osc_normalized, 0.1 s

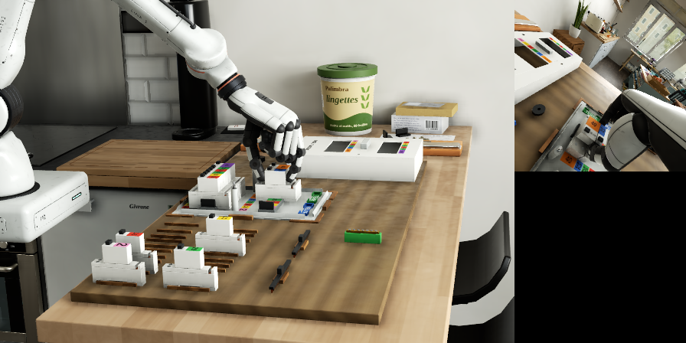R 639 133 82, 0 1 -100, 100 -1 0, 23, tips 21 36 176, 21 96 177, 9 64 89, -15 61 79, -31 59 72. Base. Camera 1033 -1577 544, -24 94 -25, 97 24 -4

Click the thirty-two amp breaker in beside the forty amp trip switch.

[0.000, 0.000, 0.000, 0.000, 0.000, 0.000, 0.89, -0.002, -0.072, 0.023, -0.010, 0.059, 0.017, 0.000, 0.000, 0.000, 0.000, 0.000, 0.000, 0.000, 0.000, 0.000, 0.000, 0.000, 0.000]
